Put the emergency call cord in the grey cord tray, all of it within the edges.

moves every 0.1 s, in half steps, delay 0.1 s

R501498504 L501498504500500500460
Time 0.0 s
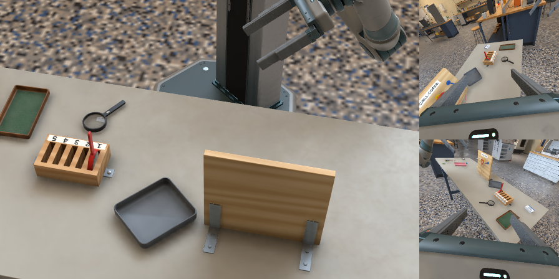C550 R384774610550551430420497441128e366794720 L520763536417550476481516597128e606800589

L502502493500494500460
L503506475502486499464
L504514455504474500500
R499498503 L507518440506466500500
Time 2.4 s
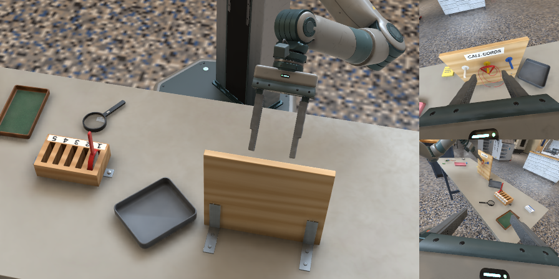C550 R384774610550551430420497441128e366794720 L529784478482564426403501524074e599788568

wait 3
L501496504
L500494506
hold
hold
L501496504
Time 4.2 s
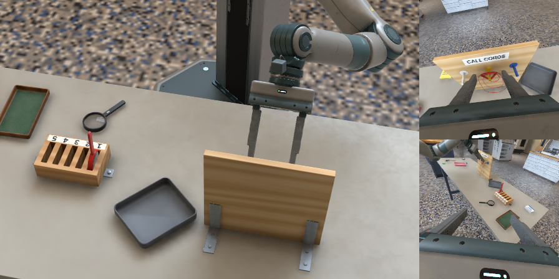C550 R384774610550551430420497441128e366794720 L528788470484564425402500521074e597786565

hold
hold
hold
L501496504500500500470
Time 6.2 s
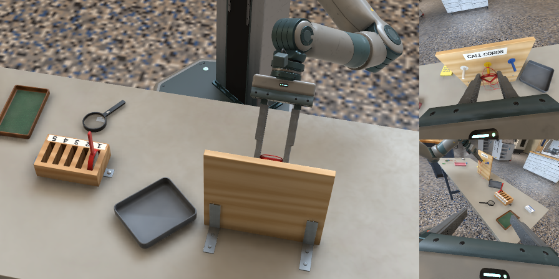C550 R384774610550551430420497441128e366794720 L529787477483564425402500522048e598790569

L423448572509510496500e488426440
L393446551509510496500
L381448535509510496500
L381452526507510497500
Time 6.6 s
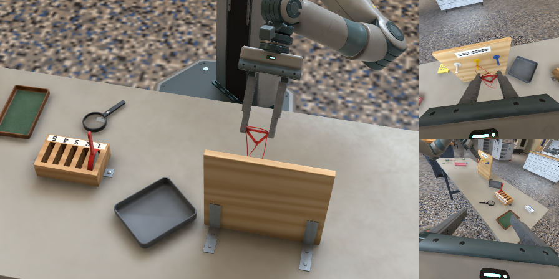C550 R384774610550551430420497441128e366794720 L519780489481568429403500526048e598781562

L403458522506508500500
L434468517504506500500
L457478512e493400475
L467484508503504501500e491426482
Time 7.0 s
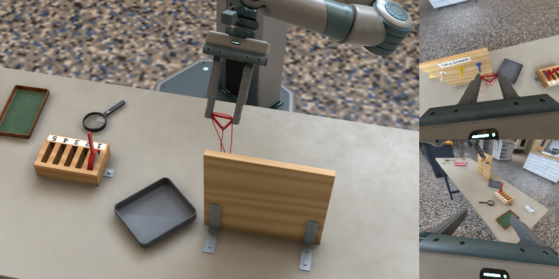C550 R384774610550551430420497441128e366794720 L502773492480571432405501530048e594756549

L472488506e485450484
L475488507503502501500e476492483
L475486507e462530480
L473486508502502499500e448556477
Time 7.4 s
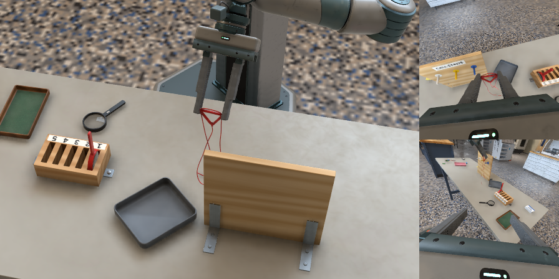C550 R384774610550551430420497441128e366794720 L497771493479572433405501531048e592747547

L471486507e441562475
L462484506502502499500e427566472
L444476500504504499500
L425468494504506499500
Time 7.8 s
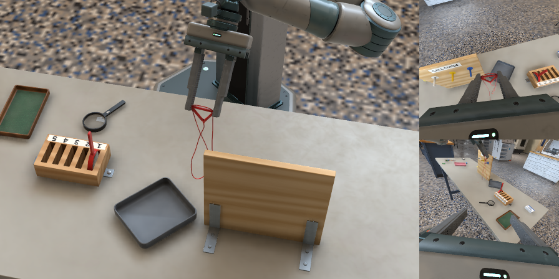C550 R384774610550551430420497441128e366794720 L492769493478572435405500532048e584755543

L412464476504506499500e372528457
L405464448504506499500e386496460
L414466421504506499500e397484466
L429470403e411482474
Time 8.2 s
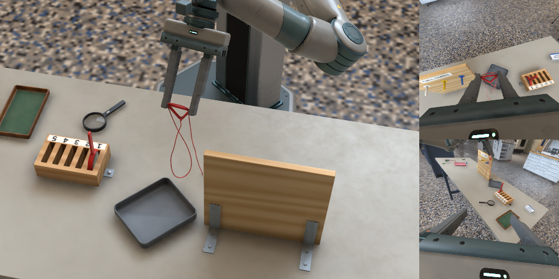C550 R384774610550551430420497441128e366794720 L479765489477575438406500535048e565761536

L445478407500504500500
L462486423
L476490447498502501500
L489494472
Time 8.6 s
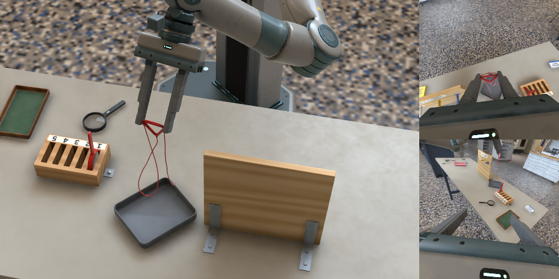C550 R384774610550551430420497441128e366794720 L468761474476576440407500537048e552758532

hold
hold
hold
hold
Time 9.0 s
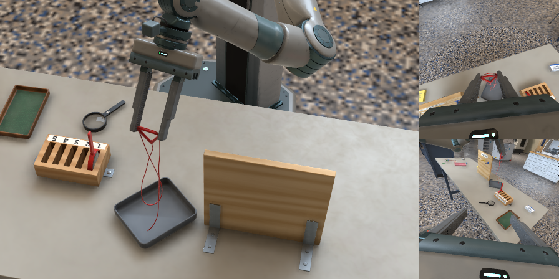C550 R384774610550551430420497441128e366794720 L467760470475576440407500538048e550758532

hold
hold
hold
hold
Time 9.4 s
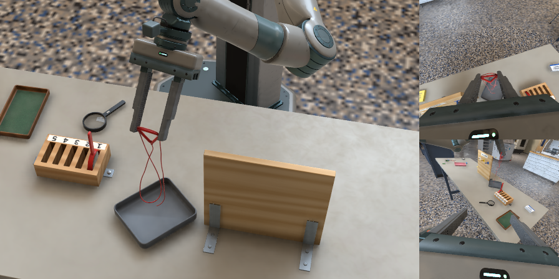C550 R384774610550551430420497441128e366794720 L467760470475576440407500538048e550758532

hold
hold
hold
hold
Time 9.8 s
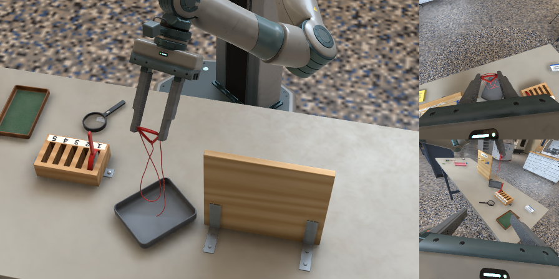C550 R384774610550551430420497441128e366794720 L467760470475576440407500538048e550758532

hold
hold
hold
hold
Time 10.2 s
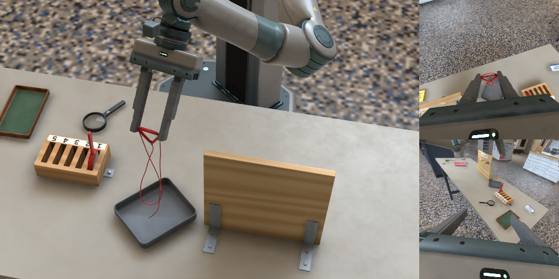C550 R384774610550551430420497441128e366794720 L467761470476576440407500538048e550758532

hold
hold
hold
hold
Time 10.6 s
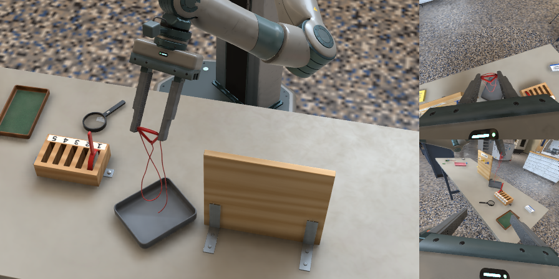C550 R384774610550551430420497441128e366794720 L467761470476576440407500538048e550758532

hold
hold
hold
hold
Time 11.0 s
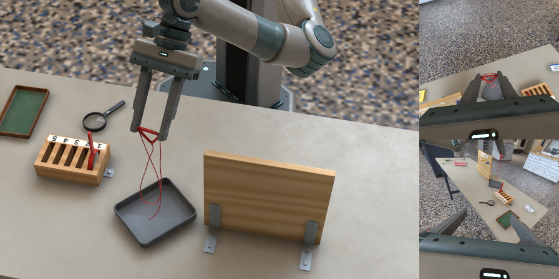C550 R384774610550551430420497441128e366794720 L467760470476576440407500538048e550758532

hold
hold
hold
hold
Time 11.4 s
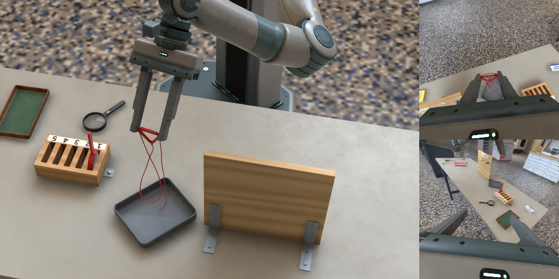C550 R384774610550551430420497441128e366794720 L467760470476576440407500538048e550758532

hold
hold
hold
hold
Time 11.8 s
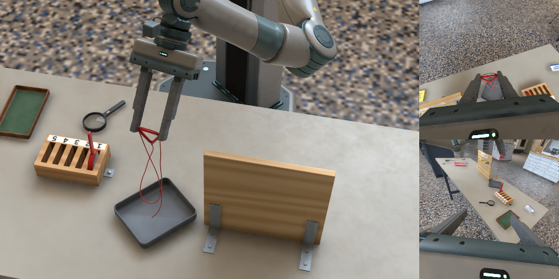C550 R384774610550551430420497441128e366794720 L467760470476576440407500538048e550758532

hold
hold
hold
hold
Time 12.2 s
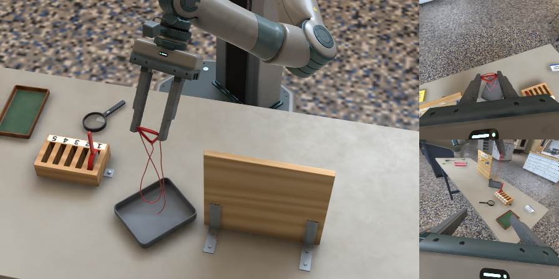C550 R384774610550551430420497441128e366794720 L467760470475576440407500538048e550758532

hold
L514520497502500499500
L526542490504500499500
L530562489506500498500
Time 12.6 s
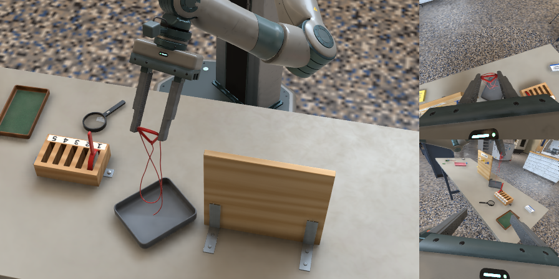C550 R384774610550551430420497441128e366794720 L467761470476576440407500538048e550758532

L521566488506500498500
L499568485506500498500
L480568480506500498500
L465568477506500498500
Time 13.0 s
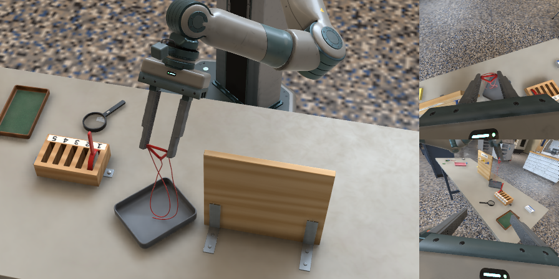C550 R384774610550551430420497441128e366794720 L471772468476578442407500538048e555761533

L457568478504500499500
L460568492504500499500
L466568511504500499500
L473568536506500498500
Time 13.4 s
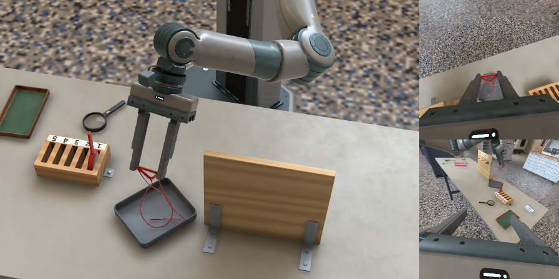C550 R384774610550551430420497441128e366794720 L464784464477580445407500538048e549766534

L477568552
L484566553506500498500
L494568547506500498500
L508568533507500497500
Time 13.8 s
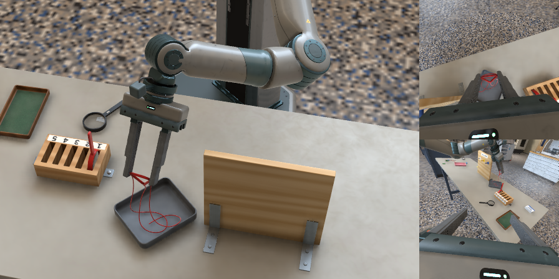C550 R384774610550551430420497441128e366794720 L460795470478582447407500538048e549771535

L520570520
L536570505506500498500
L544570496506500498500
L535574495506500498500
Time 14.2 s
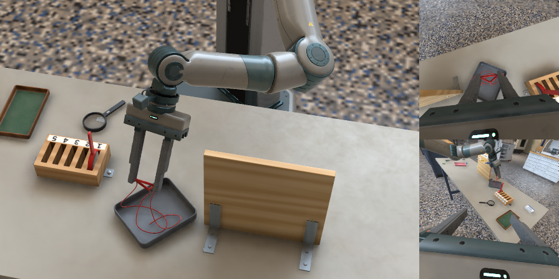C550 R384774610550551430420497441128e366794720 L462807473479584450407500538048e552775537

L518576495507500497500
L502568495
L494556490506500498500
L492542486505500496500
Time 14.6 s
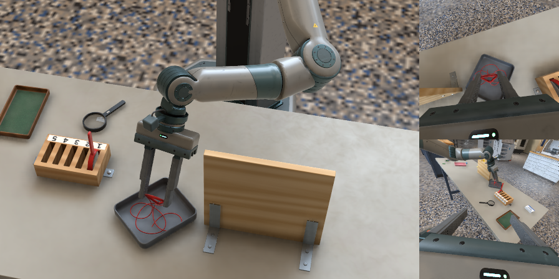C550 R384774610550551430420497441128e366794720 L466820472480586453407499538048e555778539

L492534486
L494536490505500496500
L494532490
L498520494
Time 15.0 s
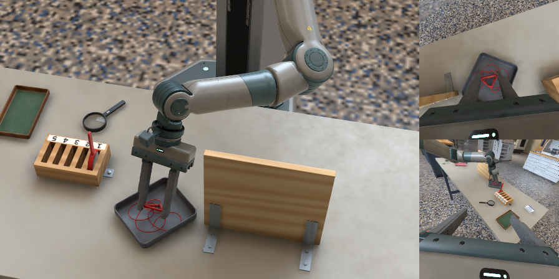C550 R384774610550551430420497441128e366794720 L465827470482588456407500538047e552780539

L500510500
hold
hold
hold
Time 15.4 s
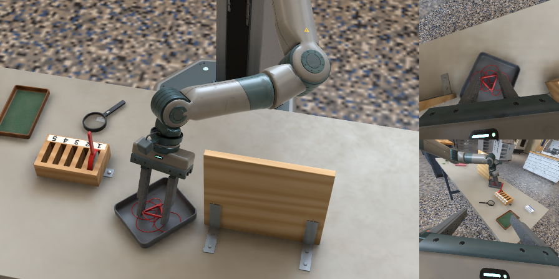C550 R384774610550551430420497441128e366794720 L465830469482588456407500538048e551781539

hold
hold
hold
hold
hold
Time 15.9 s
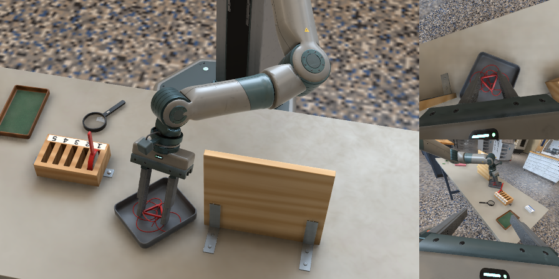C550 R384774610550551430420497441128e366794720 L465830469482588456407500538048e551781539

hold
hold
hold
hold
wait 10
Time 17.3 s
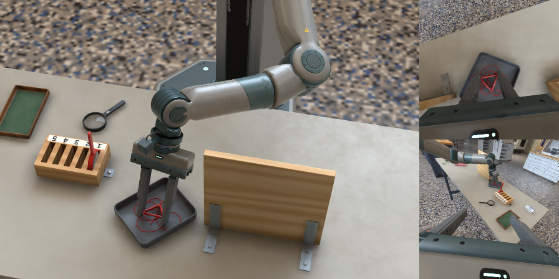C550 R384774610550551430420497441128e366794720 L465830469482588456407500538048e551781539

hold
hold
hold
hold
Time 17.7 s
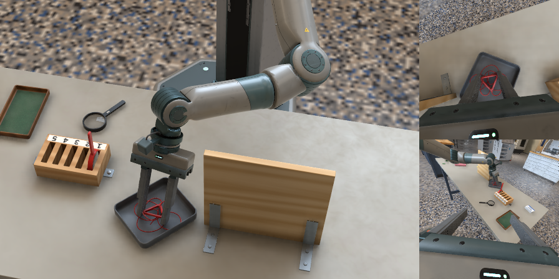C550 R384774610550551430420497441128e366794720 L465830469482588456407500538048e551781539

hold
hold
hold
hold
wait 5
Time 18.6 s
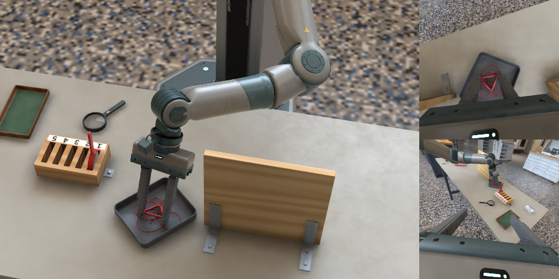C550 R384774610550551430420497441128e366794720 L465830469482588456407500538048e551781539

hold
hold
L501496502500500500514
hold
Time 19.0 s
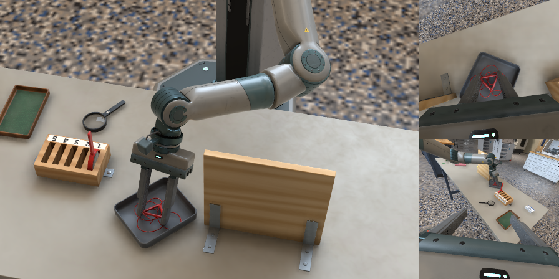C550 R384774610550551430420497441128e366794720 L465830469482588456407500538049e551781539

hold
hold
L501494504
L503478507
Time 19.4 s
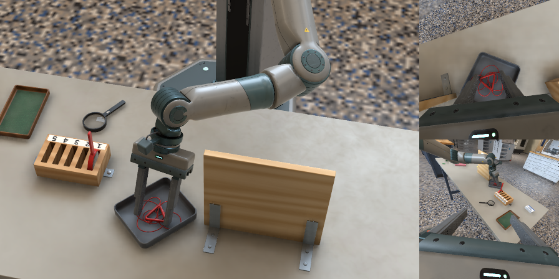C550 R384774610550551430420497441128e366794720 L465830469482588457407500538062e551781539

L505458513
L508434521
L512418525501500502540
L511404530499500503540
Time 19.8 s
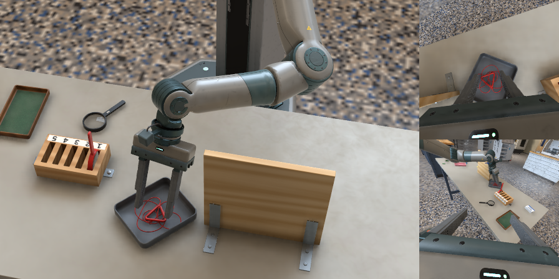C550 R384774610550551430420497441128e366794720 L466823470482588456407500538062e552779539

L514396531495500504540
L514396536493500503536
L515400535491500504500
L511416530493500503500
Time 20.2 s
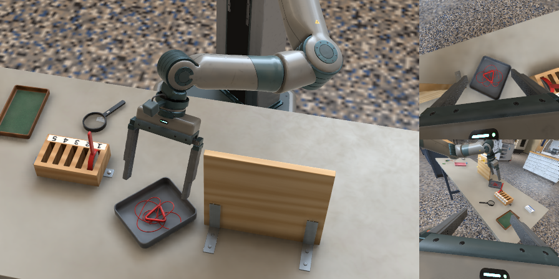C550 R384774610550551430420497441128e366794720 L468807475481587454407500538128e556773537

L510436520494500502500
L505464513
hold
hold
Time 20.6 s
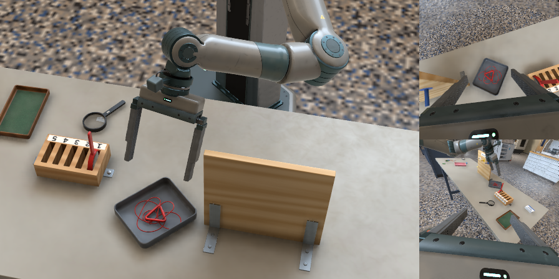C550 R384774610550551430420497441128e366794720 L469797478480585451407500538128e559770537

hold
hold
hold
hold
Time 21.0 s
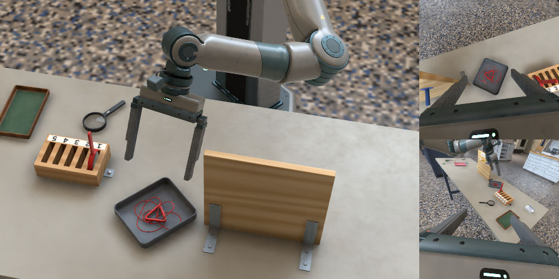C550 R384774610550551430420497441128e366794720 L469797478480585451407500538128e559769537

hold
hold
hold
hold
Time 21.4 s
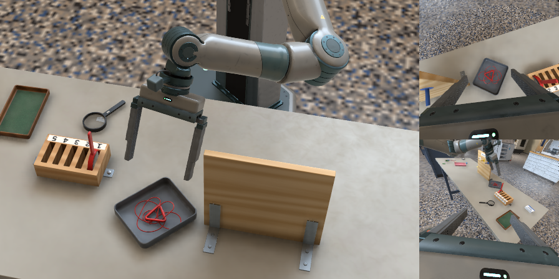C550 R384774610550551430420497441128e366794720 L469797478480585451407500538128e559769537

done
